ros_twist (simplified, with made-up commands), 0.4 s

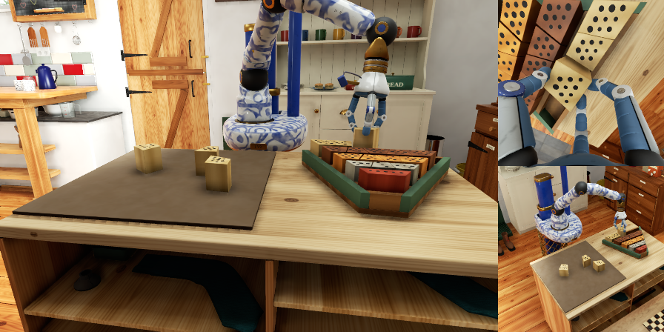R 449 352 112, 19 -12 -97, -97 9 -20, 45, tips 0 -56 147, 15 10 147, -16 10 147. Base. Camera 1320 185 285, -94 -16 -30, -16 99 -2

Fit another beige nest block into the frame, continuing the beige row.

twist: {linear: {x: -0.002, y: -0.001, z: -0.017}, angular: {x: 0.00, y: 0.00, z: 0.00}}
gripper: {position: 0.031}
thumb: {thumb_x: 0.000, thumb_y: 0.000, thumb_z: 0.000}
index: {index_x: 0.000, index_y: 0.000, index_z: 0.000}
middle: {middle_x: 0.000, middle_y: 0.000, middle_z: 0.000}
cmd_vel: {linear: {x: 0.000, y: 0.000}, angular: {z: 0.000}}
